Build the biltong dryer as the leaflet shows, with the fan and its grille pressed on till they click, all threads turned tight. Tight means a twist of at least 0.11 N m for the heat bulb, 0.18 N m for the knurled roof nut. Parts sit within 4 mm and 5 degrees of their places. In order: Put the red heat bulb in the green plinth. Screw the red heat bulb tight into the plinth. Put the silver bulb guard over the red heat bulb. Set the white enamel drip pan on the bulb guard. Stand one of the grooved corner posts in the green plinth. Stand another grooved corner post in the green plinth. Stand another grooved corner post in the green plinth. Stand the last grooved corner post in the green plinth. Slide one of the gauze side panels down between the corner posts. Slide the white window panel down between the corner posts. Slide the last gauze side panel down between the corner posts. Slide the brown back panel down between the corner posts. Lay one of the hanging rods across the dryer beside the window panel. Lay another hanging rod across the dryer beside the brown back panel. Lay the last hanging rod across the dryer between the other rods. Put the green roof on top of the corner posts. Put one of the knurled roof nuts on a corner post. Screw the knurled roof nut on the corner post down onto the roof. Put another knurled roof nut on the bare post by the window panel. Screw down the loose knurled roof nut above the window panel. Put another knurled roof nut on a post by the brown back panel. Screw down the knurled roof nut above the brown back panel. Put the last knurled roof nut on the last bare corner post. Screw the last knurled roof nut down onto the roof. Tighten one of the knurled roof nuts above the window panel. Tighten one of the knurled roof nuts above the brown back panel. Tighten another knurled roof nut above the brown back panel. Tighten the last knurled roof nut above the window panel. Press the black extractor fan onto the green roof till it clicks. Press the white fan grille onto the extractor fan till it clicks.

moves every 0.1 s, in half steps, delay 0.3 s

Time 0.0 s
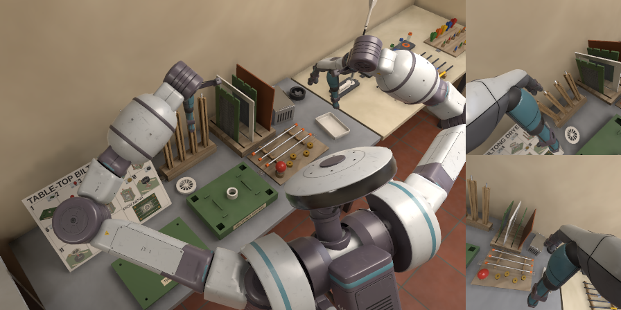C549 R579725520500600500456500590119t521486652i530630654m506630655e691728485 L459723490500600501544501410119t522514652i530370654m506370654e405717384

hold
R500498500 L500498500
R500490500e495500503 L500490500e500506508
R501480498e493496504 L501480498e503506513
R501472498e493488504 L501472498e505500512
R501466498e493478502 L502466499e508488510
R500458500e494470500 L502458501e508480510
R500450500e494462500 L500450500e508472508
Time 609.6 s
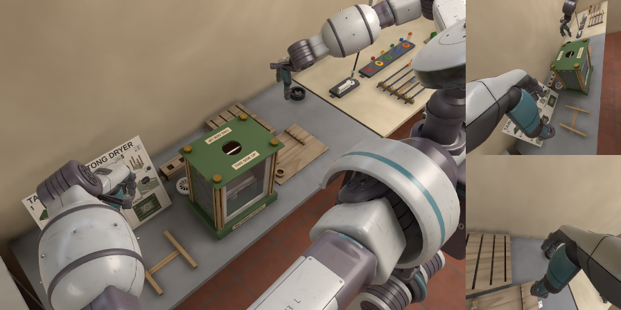C549 R551755565500600499490501599090t521503654i534613655m509613655e658649540 L434700385500600500493500400077t521491654i530394655m506393654e486635264

R548574608501494502500
R548576608
R548576608501496502500e487538501
R547574605504496501500e477536500
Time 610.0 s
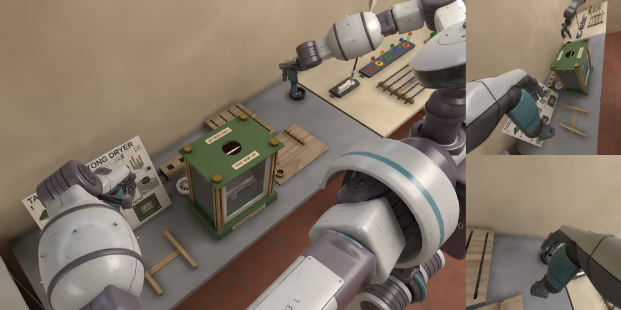C549 R561770587501600499486501599090t521502654i534613655m509613655e663659539 L434700385500600500493500400077t521491654i530394655m506393654e486635264

R541566595504496501500e473536499
R535556581502496501500e471538499
R526542558e478530498
R519528540e484522498
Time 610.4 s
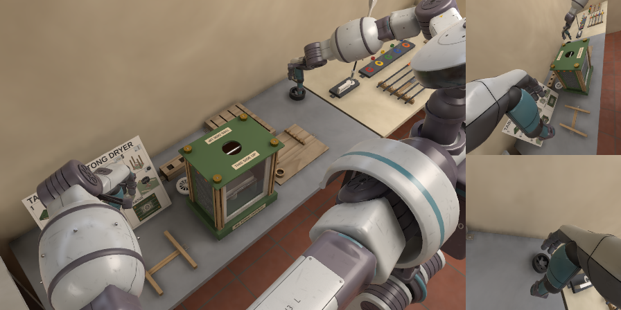C549 R571786609501600499483501598090t521502654i534613655m509613655e661667539 L434700385500600500493500400077t521491654i530394655m506393654e486635264

R507512520e492512498
Re496504499
R498502499
hold
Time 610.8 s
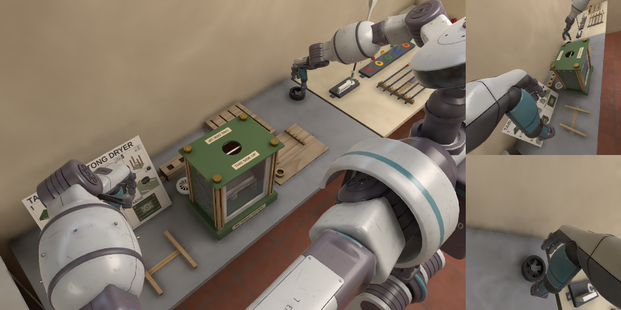C549 R577795622501600499481501598090t521502654i534613655m509613655e656673539 L434700385500600500493500400077t521491654i530394655m506393654e486635264

hold
hold
R498516501
R497534505499498502500
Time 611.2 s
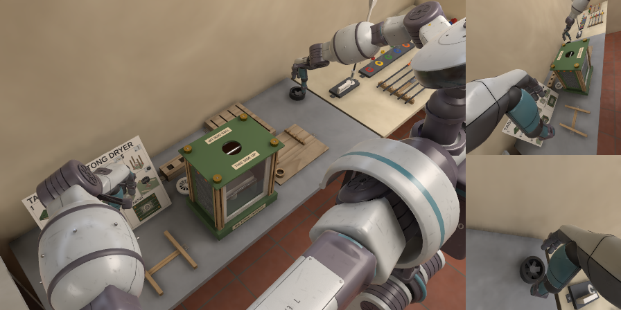C549 R577796623500600500481500598090t521502654i534613655m509613655e655673539 L434700385500600500493500400077t521491654i530394655m506393654e486635264

R495558505
R494564507502500501500e464544495
R497558503e467538493
R497542503e477528494
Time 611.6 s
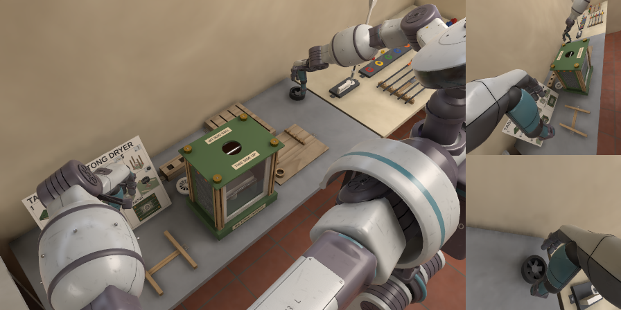C549 R576800623500600499480501598090t521502654i534613655m509613655e654676539 L434700385500600500493500400077t521491654i530394655m506393654e486635264

R501520502e489516495
hold
hold
hold
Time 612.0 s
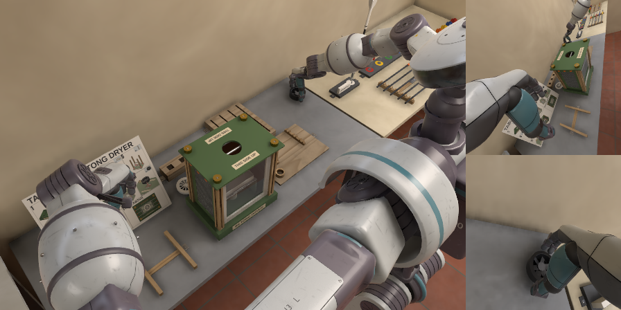C549 R575810624500600500481500598090t521502654i534613655m509613655e648683538 L434700385500600500493500400077t521491654i530394655m506393654e486635264

hold
hold
hold
R499498502
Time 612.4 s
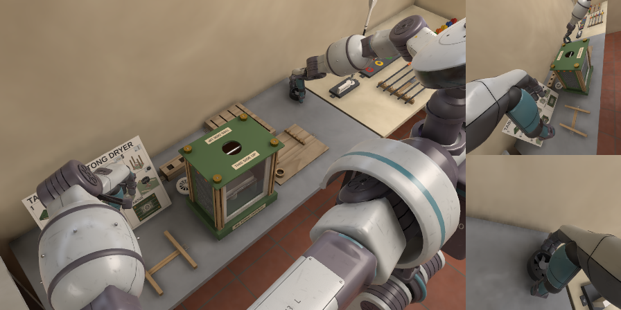C549 R576811624500600500481500598090t521502654i534613655m509613655e647684537 L434700385500600500493500400077t521491654i530394655m506393654e486635264

hold
hold
hold
Rm500498500
Rt500504500i500497500m500495500
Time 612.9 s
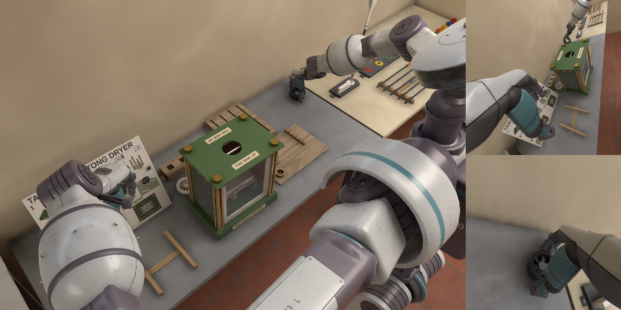C549 R576811624500600500481500598090t521502654i534613655m509613655e647684537 L434700385500600500493500400077t521491654i530394655m506393654e486635264

hold
Rm500495500
Rt500503500i500497500m500495500
Rt500503500m500495500
Rt500503500i500497500m500495500
Rt500503500i500497500m500495500
